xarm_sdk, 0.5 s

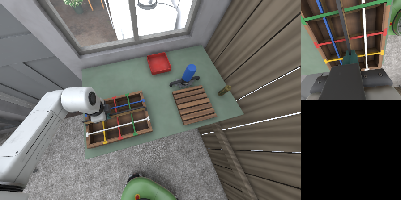R 520 477 98, 0 0 -100, -75 -66 0, 5. Base. Head 27 67. Camera 494 221 644, 34 17 -92, 45 -89 0
arm.set_servo_cartesian([520.0, 476.6, 98.3, -179.9, -0.2, -48.7])
arm.set_gripper_position(46)
base.move(0.0, 0.0, 0.0)
head.move(26.6, 67.4)

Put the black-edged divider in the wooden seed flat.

arm.set_servo_cartesian([520.1, 476.9, 85.9, -179.9, -0.2, -48.2])
arm.set_gripper_position(3)
base.move(0.1, -0.1, 0.0)
head.move(26.5, 67.4)
